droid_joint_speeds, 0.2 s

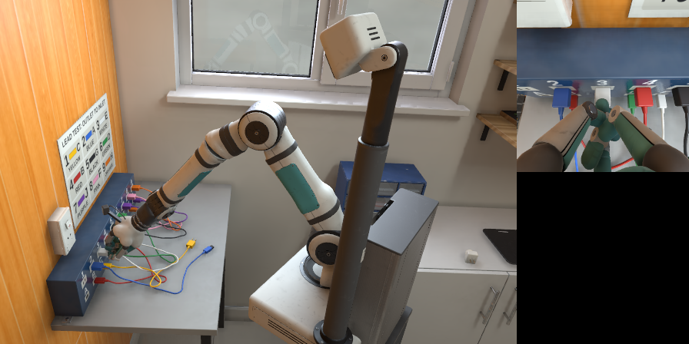R joints -22 29 112 111 11 21, 651 283 99, 56 42 -72, -11 -82 -56, 15, tips 0 24 107, -22 9 81, -4 13 136, 4 -7 128, -12 7 136. Torso joints 672. Base. Camera -285 824 944, 51 -71 -48, -80 -60 5

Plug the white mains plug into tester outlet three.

[-0.01, 0.04, -0.08, -0.21, -0.02, 0.22, 0.90, 0.000, 0.000, 0.000, 0.000, 0.000, 0.000, 0.000, 0.000, 0.000, 0.000, 0.000, 0.000, 0.000, 0.000, 0.000, -0.001, 0.000, 0.000, 0.00]
